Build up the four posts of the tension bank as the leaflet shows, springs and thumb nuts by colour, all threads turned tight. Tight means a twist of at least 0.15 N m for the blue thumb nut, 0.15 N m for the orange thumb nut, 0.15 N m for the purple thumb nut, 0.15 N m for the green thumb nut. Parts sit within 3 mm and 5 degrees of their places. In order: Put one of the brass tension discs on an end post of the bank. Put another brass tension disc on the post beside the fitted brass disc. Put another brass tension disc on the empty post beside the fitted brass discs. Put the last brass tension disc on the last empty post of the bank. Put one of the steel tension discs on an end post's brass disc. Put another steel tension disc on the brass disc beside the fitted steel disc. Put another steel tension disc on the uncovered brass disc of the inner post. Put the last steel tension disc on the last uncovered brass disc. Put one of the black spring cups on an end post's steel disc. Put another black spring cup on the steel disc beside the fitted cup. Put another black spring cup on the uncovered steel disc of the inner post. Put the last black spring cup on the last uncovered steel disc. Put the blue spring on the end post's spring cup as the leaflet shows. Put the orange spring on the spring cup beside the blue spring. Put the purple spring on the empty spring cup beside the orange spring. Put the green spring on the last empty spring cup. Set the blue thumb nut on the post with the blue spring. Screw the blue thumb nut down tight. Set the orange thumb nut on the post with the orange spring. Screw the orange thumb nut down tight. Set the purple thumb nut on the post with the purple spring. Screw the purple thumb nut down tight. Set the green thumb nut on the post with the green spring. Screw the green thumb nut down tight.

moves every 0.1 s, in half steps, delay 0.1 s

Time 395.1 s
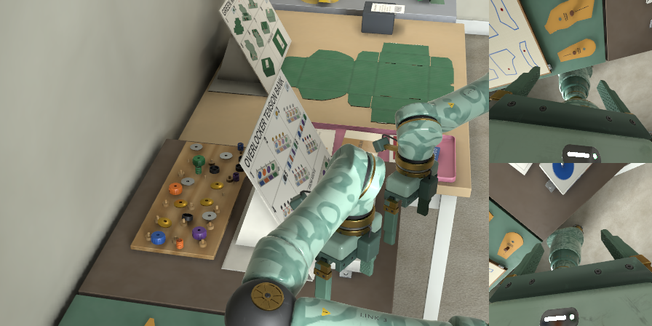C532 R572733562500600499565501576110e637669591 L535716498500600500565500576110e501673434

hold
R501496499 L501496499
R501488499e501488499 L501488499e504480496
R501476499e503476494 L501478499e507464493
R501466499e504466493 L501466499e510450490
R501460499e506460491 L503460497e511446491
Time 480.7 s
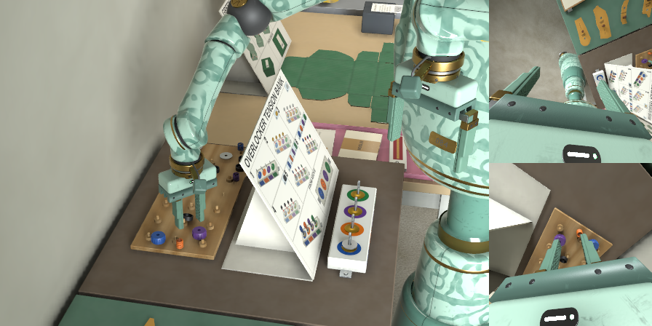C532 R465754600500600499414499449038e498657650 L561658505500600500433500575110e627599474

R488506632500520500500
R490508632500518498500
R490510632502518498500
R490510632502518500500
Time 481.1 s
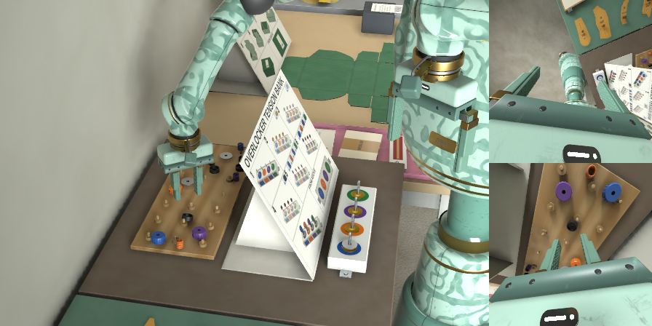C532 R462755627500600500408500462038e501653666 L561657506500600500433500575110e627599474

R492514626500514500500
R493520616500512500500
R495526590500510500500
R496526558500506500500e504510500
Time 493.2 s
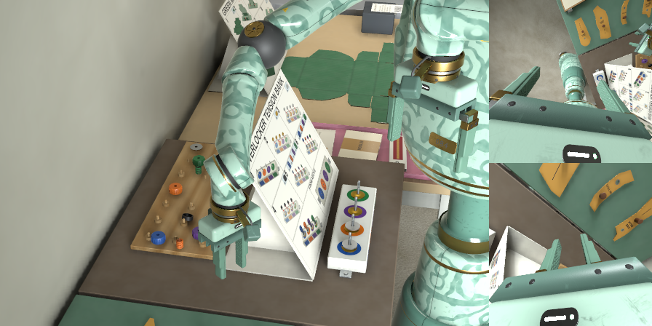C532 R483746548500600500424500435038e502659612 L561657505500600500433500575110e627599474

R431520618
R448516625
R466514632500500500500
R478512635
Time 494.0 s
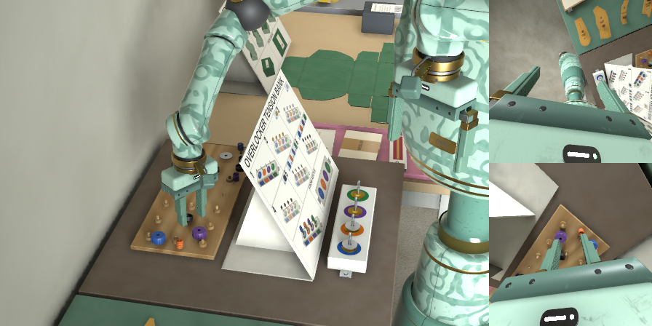C532 R467752601499600500424499435038e498655655 L561658505500600500433500575110e627599474

R518506635500500498500
R520506635
R522506636
R526508636
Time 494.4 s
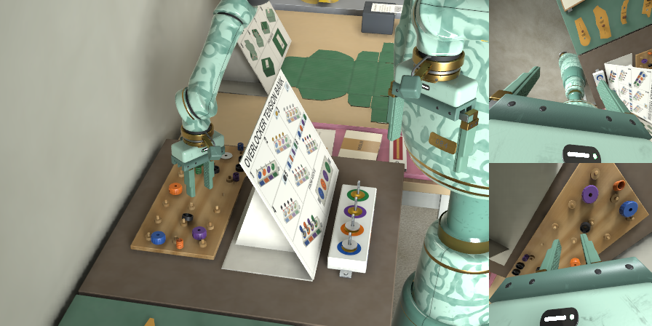C532 R470754630500600500424500435038e503648674 L561657506500600500433500575110e627599474

R528508634
R530508632
R530510632
R530514630
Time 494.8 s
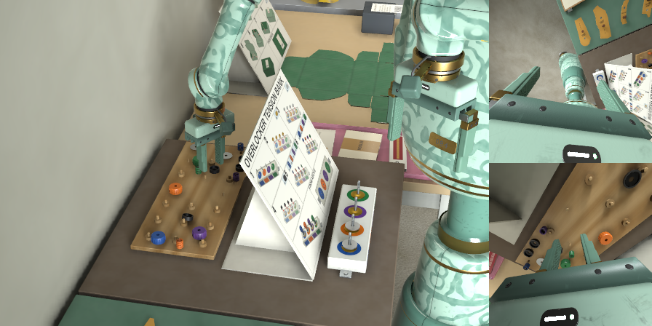C532 R476756658500600500424500435038e509641685 L561657506500600500433500575110e627599474

R531518622
R528522604
R518524571
R510522539
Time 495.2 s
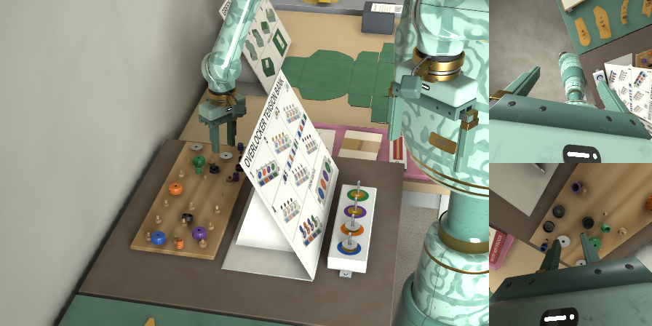C532 R481759679499600500424499435038e512639689 L561657506500600500433500575110e627599474

R505512516
hold
hold
hold
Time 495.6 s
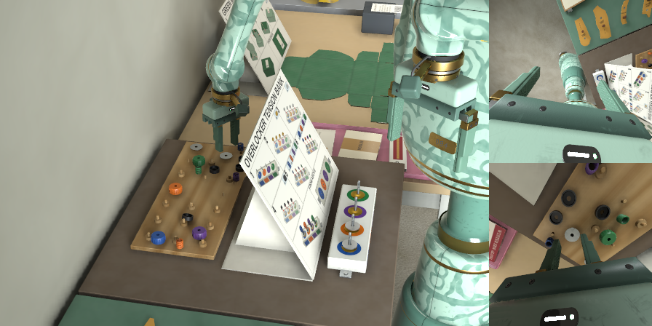C532 R482762685499600500424499435038e512641689 L561657505500600500433500575110e627599474

hold
R498508496
R496516494500500498500
R496522496
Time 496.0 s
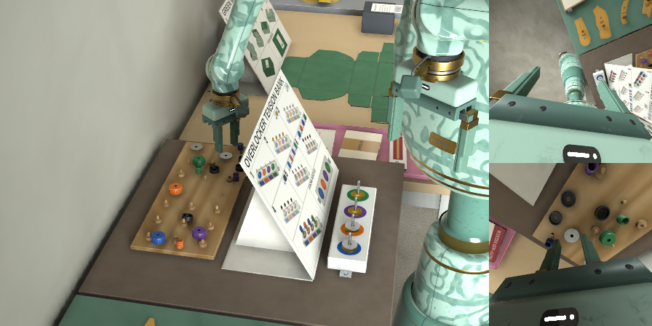C532 R482763684500600500424500435038e512642688 L561657506500600499433500575110e627599474

R498524498
R500522500
R500518500
R500510500
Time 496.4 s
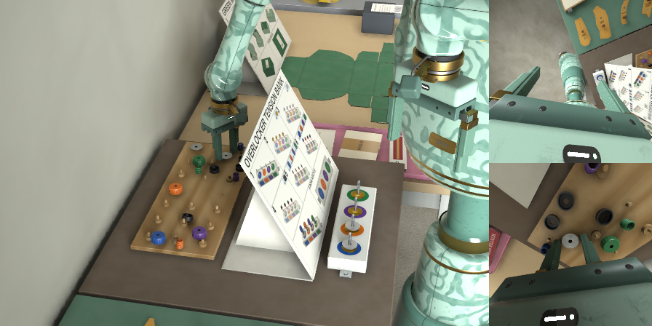C532 R482768684500600500424500435038e512648686 L561657506500600500433500575110e627599474

hold
hold
hold
R500498502500500500484
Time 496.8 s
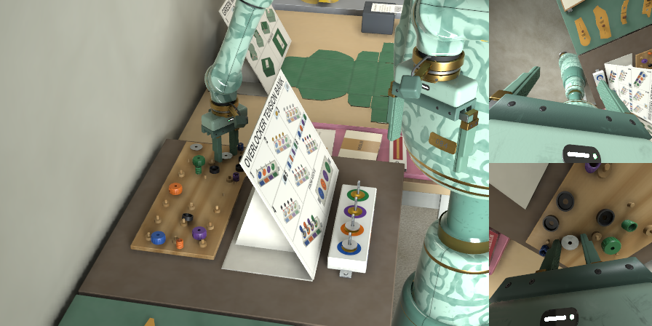C532 R482769684500600500424500435038e512648686 L561657506500600500433500575110e627599474

hold
hold
R502500500
R502488498
R500466498
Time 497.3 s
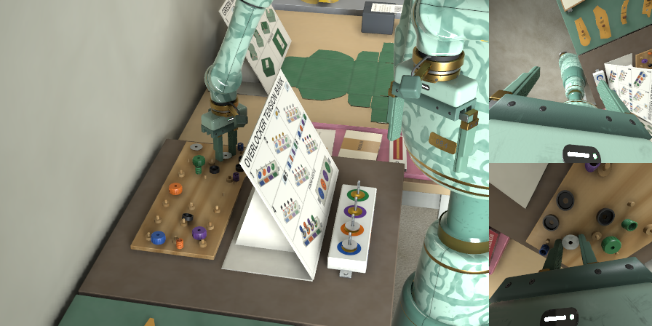C532 R482769684500600500424500435031e512647686 L561657506500600500433500575110e627599474

R495450480
R489448449
R483454413
R477462386
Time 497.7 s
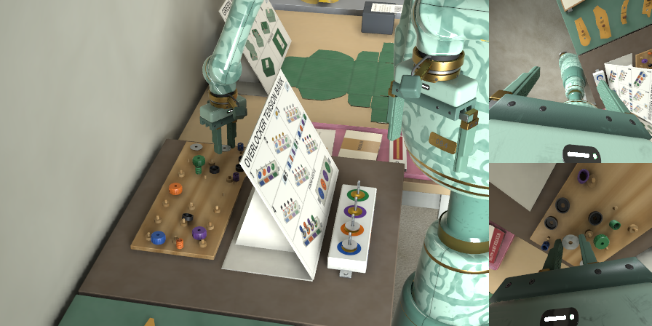C532 R480759677500600500424500435031e511640688 L561657506500600499433500575110e627599474

R474472370e480506473
R474478364e472518460
R474482364500500502500
R476486366
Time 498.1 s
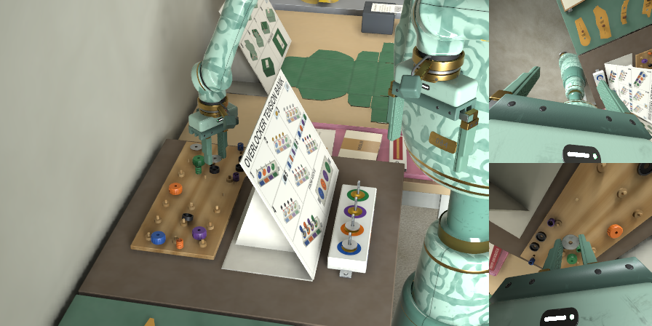C532 R475753650500600500424500435031e506643681 L561658506500600499433500575110e627599474

R476486364
R476486364
R478486362
R480486363
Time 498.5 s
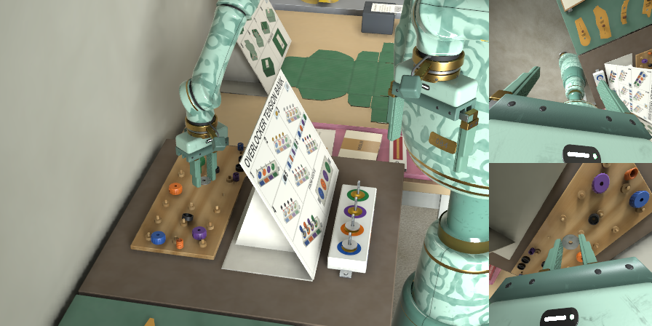C532 R471751625500600500424500435031e501648670 L561657506500600499433500575110e627599474

R482486363e474522400
R486484363500500502500
R488482365
R494480363
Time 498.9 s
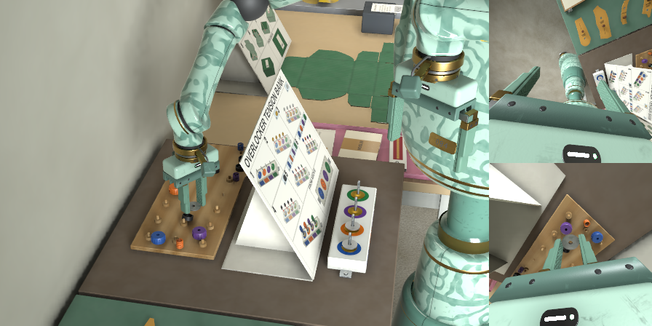C532 R467748597500600500424500435031e496654650 L561658505500600499433500575110e627599474

R502476364
R514468367
R533458380
R556448401
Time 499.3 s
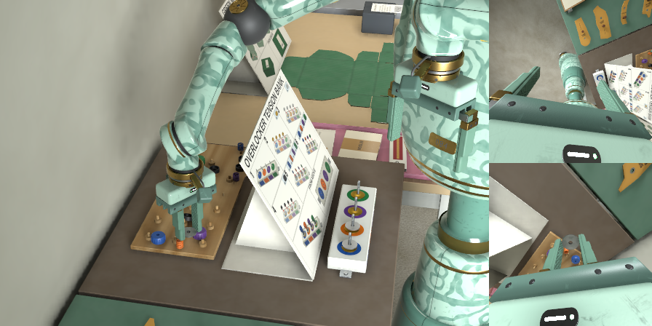C532 R468743568501600500424501435031e497656626 L561657505500600499433500575110e627599474

R582440431498500502500e493470476
R604436462e486462503
R621440493e483464519
R627450514
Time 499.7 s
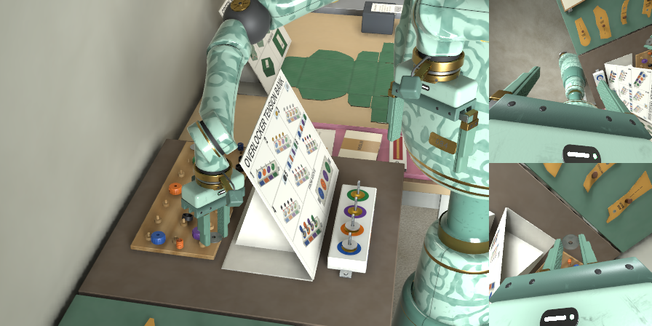C532 R483731552499600499424499435031e496651619 L561657505500600500433500575110e627599474

R628466534
R625486556
R616506577
R607520593
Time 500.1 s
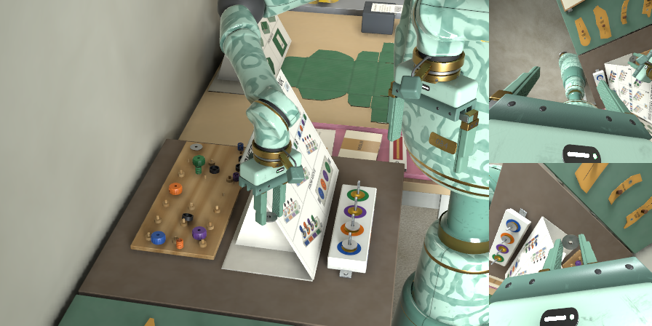C532 R509724558499600499424498435031e493647625 L561658505500600500433500575110e627599474

R596532600
R588540606
R584544607
R580546609
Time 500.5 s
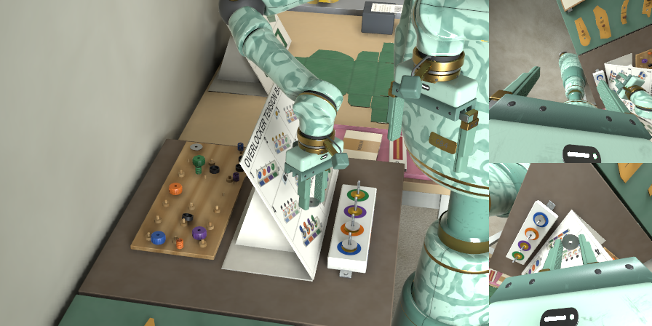C532 R532731580499600500424499435031e495653639 L561657505500600500433500575110e627599474

R576550609
R572552609500500498500
R566554604
R560556596
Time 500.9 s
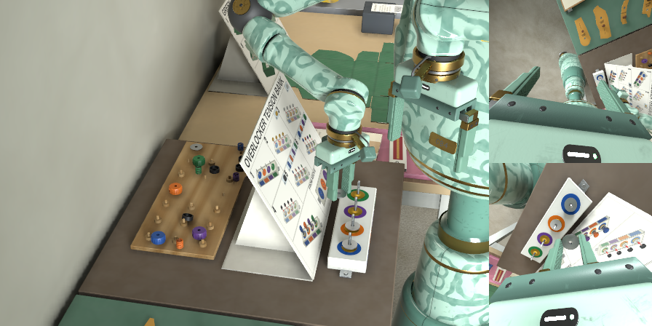C532 R545740600500600500424500435031e499660649 L561657505500600500433500575110e627599474

R547552577
R533542552
R516528529
R505514510
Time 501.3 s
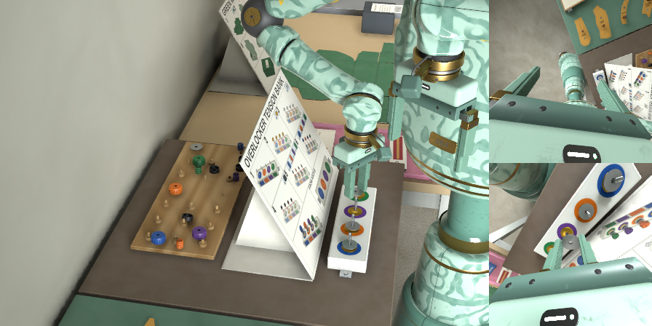C532 R555751616500600500424500435031e505666658 L561657506500600500433500575110e627599474

hold
hold
R500498500
hold
hold
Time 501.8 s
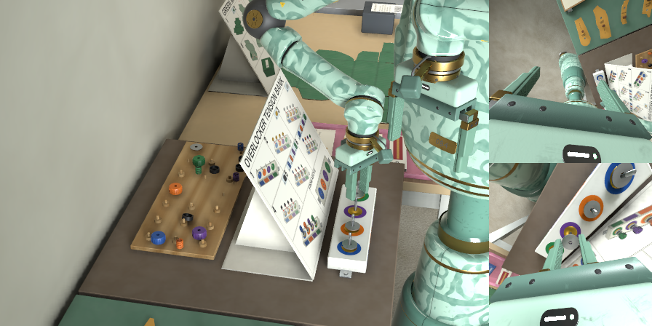C532 R556753617500600500424500435031e506667659 L561657506500600500433500575110e627599474

R500500502
R500502502
R500506502
R502510502
R502510500e498502492
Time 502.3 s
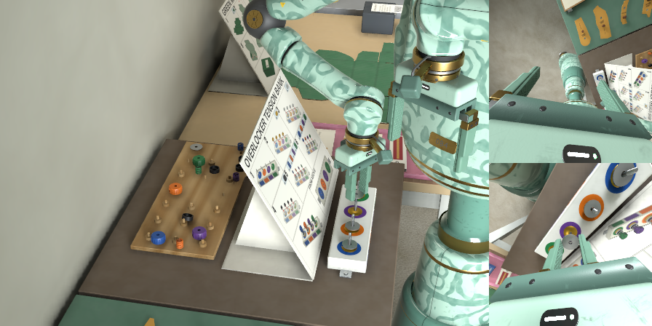C532 R556754618500600500424500435031e506667659 L561657506500600500433500575110e627599474

R500510500
R500510500
R500512500
R500512500
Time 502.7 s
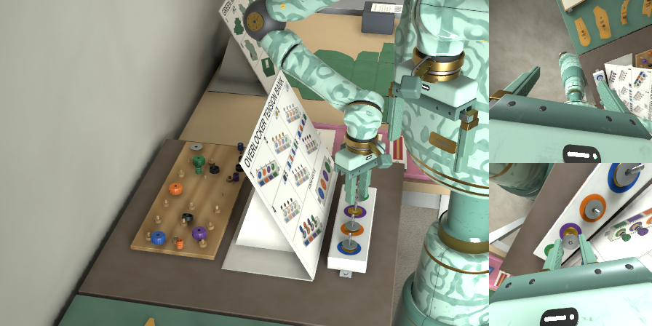C532 R556757618500600500424500435031e506668658 L561657505500600500433500575110e627599474

R500510500
R502510500
R502510500
R500510500
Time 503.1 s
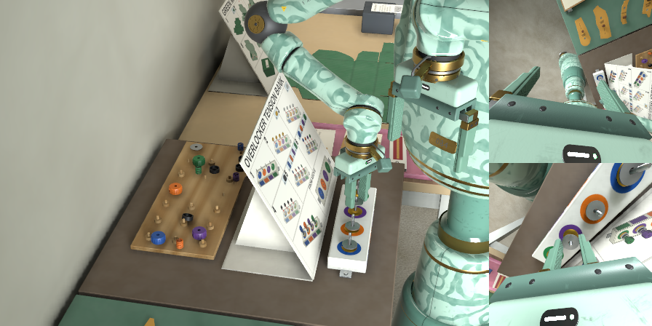C532 R556759618500600500424500435031e506669657 L561657505500600500433500575110e627599474

R500512500
R500512500
R500510500
R500510500
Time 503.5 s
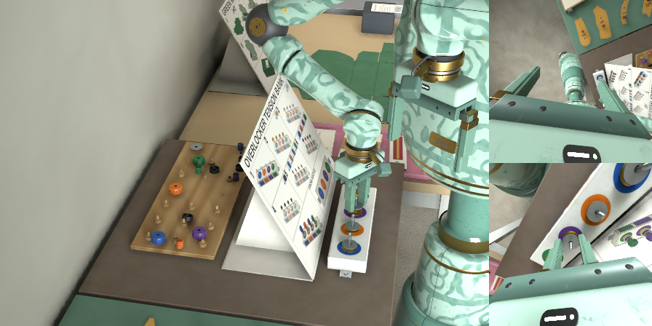C532 R556761618500600500424500435031e507670657 L561657505500600500433500575110e627599474

R500510500
R502506500
hold
R500500502
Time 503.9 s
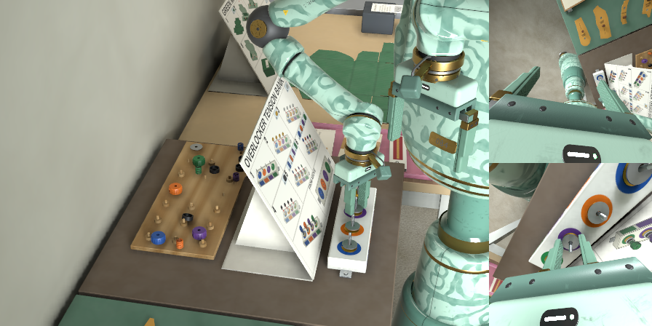C532 R556763617500600500424500435031e507671656 L561657505500600500433500575110e627599474

hold
R500500502500500500510
R500500500500500500507
hold
hold
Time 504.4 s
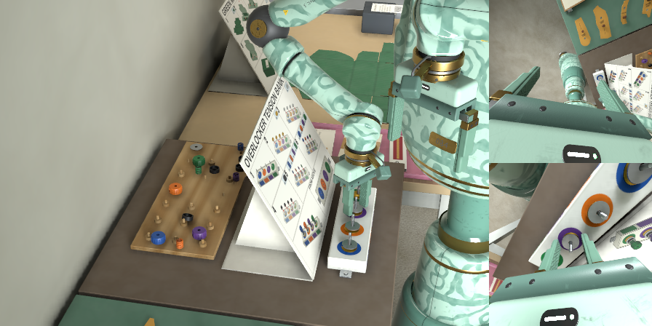C532 R556763618500600500424500435041e507671656 L561657505500600500433500575110e627599474

R500496500
R500476500
R500456498
R491442479
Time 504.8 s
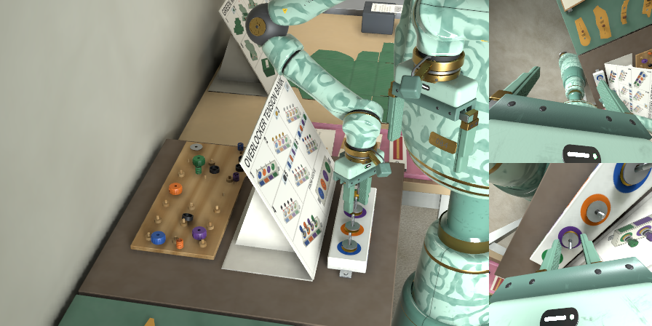C532 R556758617500600500424500435038e507669658 L561657505500600500433500575110e627599474

R479438457500502500500
R462444426e471476454
R450454399500502500500e468476430
R441464384500502500500
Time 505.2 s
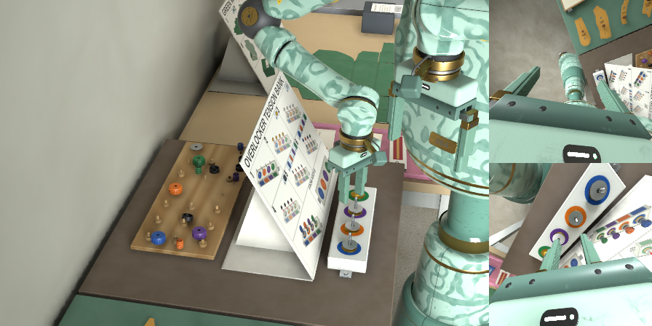C532 R549747603500600500423500436038e501664650 L561657506500600499433500575110e627599474

R441470382500504500500
R439474382500504502500
R437476382500504502500
R435480384500504500500
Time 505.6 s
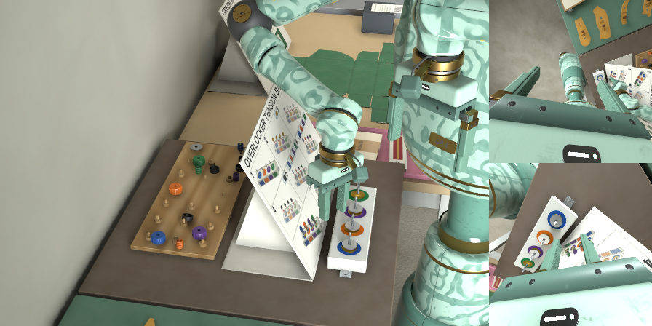C532 R537742582500600500422500438038e498660638 L561657506500600499433500575110e627599474

R433484384500504500500
R431488386500504500500
R429490387500504502500
R420496393498506502500
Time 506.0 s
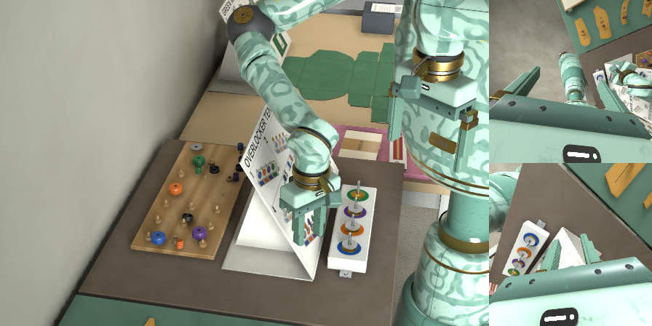C532 R523739557501600501420501440038e498657621 L561657505500600499433500575110e627599474

R410502402498506502500
R398516430
R390526461500504502500
R385536505500506502500
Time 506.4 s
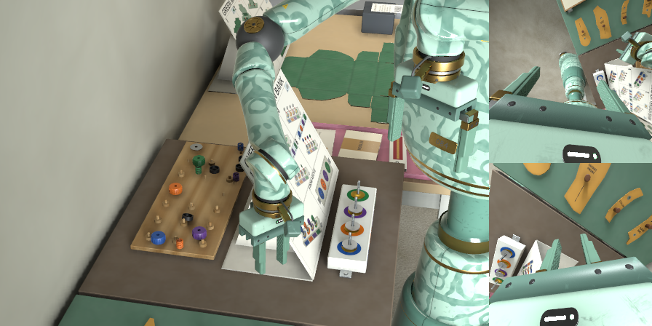C532 R504740539501600500418501443038e502657607 L561658505500600499433500575110e627599474

R385538541500506502500
R393536576498506502500
R406532598498506502500
R423526618500504502500e471500582
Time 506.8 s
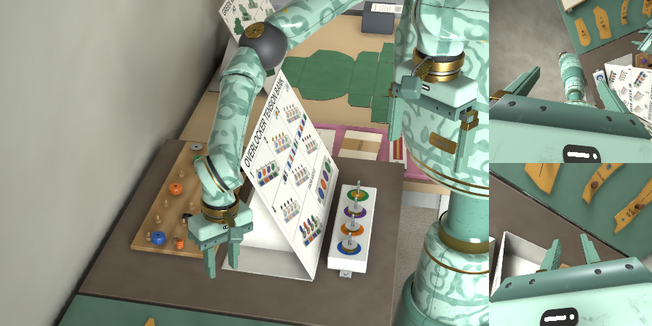C532 R482747548501600500415501447038e504660608 L561658505500600500433500575110e627599474

R438520624500504502500e470492592
R454514629500506500500
R464512632502506500500
R472508633500506500500
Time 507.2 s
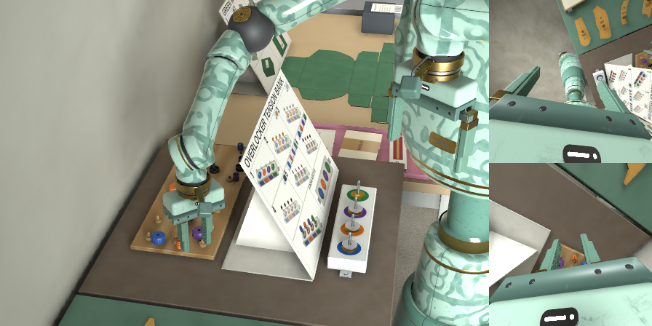C532 R469751574500600500413500450038e498660627 L561658505500600500433500575110e627599474

R478508635500506500500
R484506635
R488504634500504500500
R490504634500506498500
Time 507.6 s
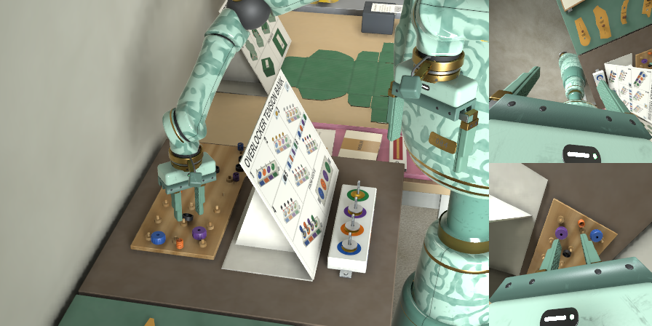C532 R465753602500600500412499453038e497657649 L561657506500600500433500575110e627599474

R492504636500506498500
R494502636
R496502634500504500500
R498504634502506500500
